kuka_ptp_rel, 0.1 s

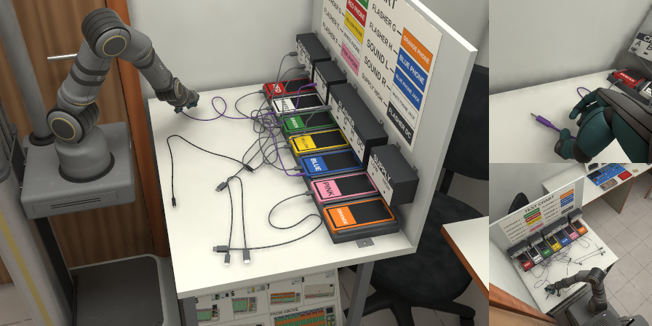R joints 28 24 51 138 -53 -13 51, 359 237 825, -21 39 -90, 88 47 0, 10, tips 14 23 91, 15 55 91, 5 36 62. Torso joints 487. Base. Camera 255 -1139 1760, 16 74 -65, 97 -22 -1

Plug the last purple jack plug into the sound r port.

PTP_REL {A1 0.10, A2 0.01, A3 0.10, A4 -0.02, A5 -0.06, A6 0.04, A7 0.04}
GRIP(9.6)
